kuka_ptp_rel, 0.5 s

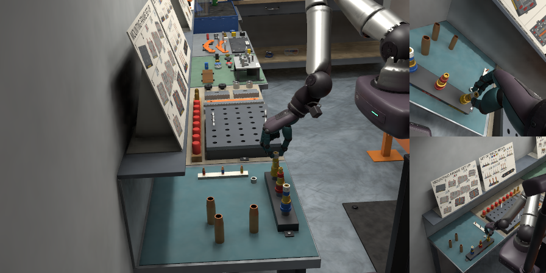R joints 64 65 46 141 18 -50 -64, 383 -50 118, 2 -2 -100, 100 -7 2, 11, tips 15 32 124, 24 59 125, 6 58 125, -10 43 56, -22 42 51. Torso joints 878. Base. Camera 650 1075 753, -5 -89 -45, -100 8 -6

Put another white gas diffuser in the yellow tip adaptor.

PTP_REL {A1 4.60, A2 -7.08, A3 0.40, A4 -2.59, A5 -5.70, A6 20.49, A7 -8.11}
GRIP(29.3)
SET_thumb({thumb_x -0.5, thumb_y -13.2, thumb_z 1.5})
SET_index({index_x 0.2, index_y 11.1, index_z 0.7})
SET_middle({middle_x 0.1, middle_y 15.2, middle_z 0.7})
SET_ring({ring_x 0.4, ring_y -2.1, ring_z 4.2})
SET_little({little_x -0.7, little_y -0.1, little_z 2.7})
